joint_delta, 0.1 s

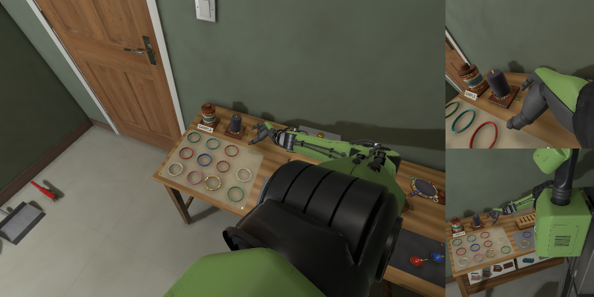R joints -26 57 72 2 125, 402 -566 56, 62 37 -70, 51 -86 -1, 51, tips 15 2 125, 15 92 126, 6 44 75, -10 40 66. Torso joints 772. Base. Head -46 54. Camera 101 -54 736, 41 -43 -80, -72 -69 0

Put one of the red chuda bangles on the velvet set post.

R465509500588474501t500500500i500500500m500500500r500500500 B500500500 E500500
